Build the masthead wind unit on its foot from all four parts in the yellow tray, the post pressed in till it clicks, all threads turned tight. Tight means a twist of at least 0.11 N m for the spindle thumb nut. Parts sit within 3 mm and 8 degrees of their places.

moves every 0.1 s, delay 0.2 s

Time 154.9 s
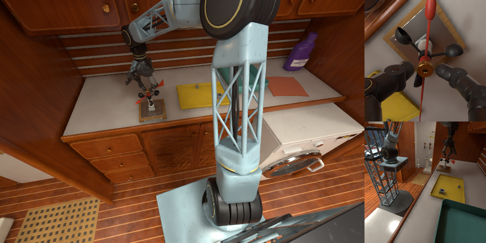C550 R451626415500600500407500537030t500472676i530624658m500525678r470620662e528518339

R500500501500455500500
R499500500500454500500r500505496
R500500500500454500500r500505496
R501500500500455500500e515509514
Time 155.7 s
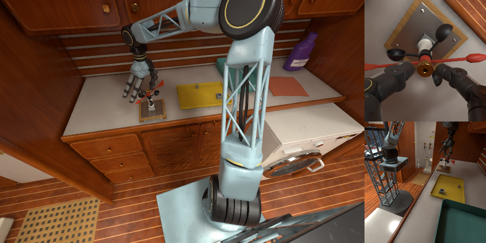C550 R451626415500600500447500415030t500472676i530624658m500525678r470624658e540524350

R500501501500453500500e516515519
R500500500499466500500
R500500500500485500500
R499500499500497500500
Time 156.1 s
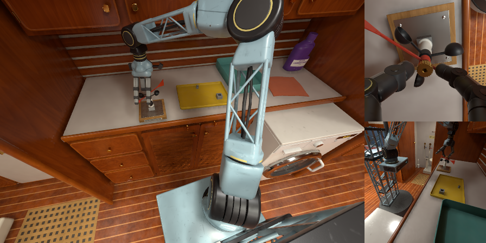C550 R451626415500600500508500400030t500472676i530624658m500525678r470624657e546530356

hold
hold
hold
hold
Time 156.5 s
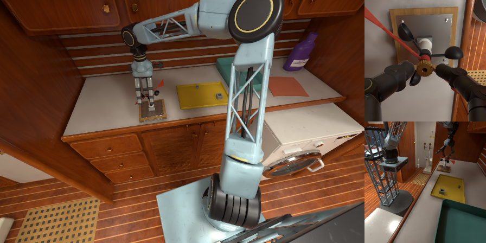C550 R451626415500600500511500401030t500472676i530624658m500525678r470624657e547530357

R500501500
hold
R500501499
hold
hold
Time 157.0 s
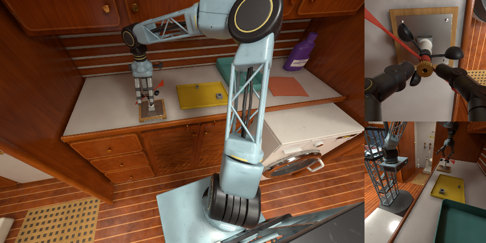C550 R451626415500600500511500401030t500472676i530624658m500525678r470624657e546530357

R500500501500501500500t500503500m500498500
R500500501500502500500t500506500m500494500
R501501500500503500500t500509500m500491500
R501500500500503500500t500501500m500497500
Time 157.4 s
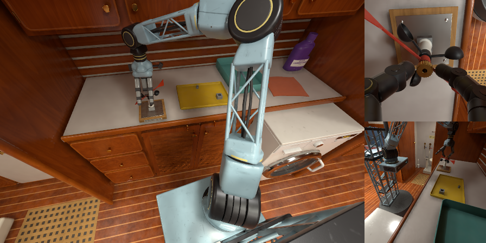C550 R451627415500600500509500400026t500474676i530624658m500523678r470624657e546530357

R500500500500505500500t500507497i500499501m500490496r500498502
R500501500500509500500t500516493i500496503m500476489r500493506
R500500499500524500500t500525489i500492506m500464481
R500499500500540500500t500524489i500492506r500492506
